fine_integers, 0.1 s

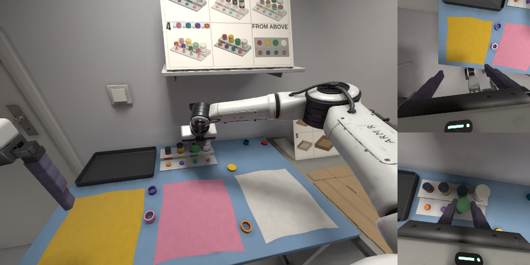R 635 -248 81, 48 -13 -87, -26 -96 0, 44. L 398 189 240, 0 0 -100, 0 -100 0, 128. Base. Head -25 32. Camera 151 -38 490, 77 -36 -53, -42 -91 0
63508,-24775,8143,29444,-3974,7868,4372,39832,18898,24018,-31414,-30,-8,12800,0,0,0,-4340,5581

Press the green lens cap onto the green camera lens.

63841,-24050,8142,29448,-3967,7911,3370,39828,18900,24019,-31423,-32,-5,12800,-13,-2,3,-4316,5611
